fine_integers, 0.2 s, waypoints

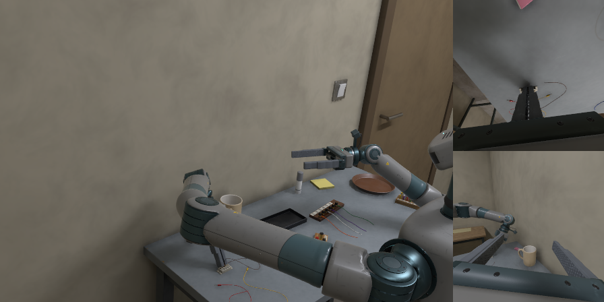R 655 -193 252, 53 84 -7, 83 -53 -14, 128. L 606 200 22, -51 -1 -86, 2 -100 0, 3. Camera -280 1054 913, 67 -63 -39, -67 -74 7
65483,-19338,25218,-17015,-7905,-14665,12800,60567,20041,2215,30214,375,-8346,330

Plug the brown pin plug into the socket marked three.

65529,-19331,25205,-17016,-7914,-14671,12800,60584,20002,2322,30199,405,-8235,0
